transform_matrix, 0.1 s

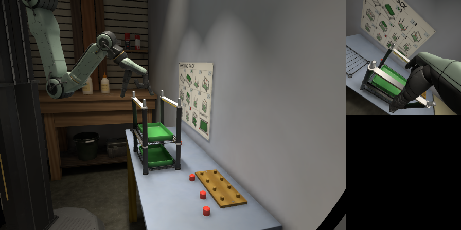R 519 -7 335, 3 0 -100, 91 42 2, 82, tips 20 -13 148, 20 125 149, 8 52 91, -13 49 80. Base. Camera 785 -1017 476, -9 97 -23, 99 10 2
matrix: -0.420 0.907 0.025 0.519 0.908 0.420 0.002 -0.007 -0.008 0.024 -1.000 0.335; gripper: 0.082; thumb: 0.020 -0.013 0.148; index: 0.020 0.125 0.149; middle: 0.008 0.052 0.091; ring: -0.013 0.049 0.080
base: 0.000 0.000 0.000

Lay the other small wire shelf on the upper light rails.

matrix: -0.404 0.914 0.025 0.517 0.915 0.404 0.002 -0.003 -0.008 0.024 -1.000 0.336; gripper: 0.076; thumb: 0.019 -0.006 0.149; index: 0.019 0.121 0.149; middle: 0.008 0.053 0.089
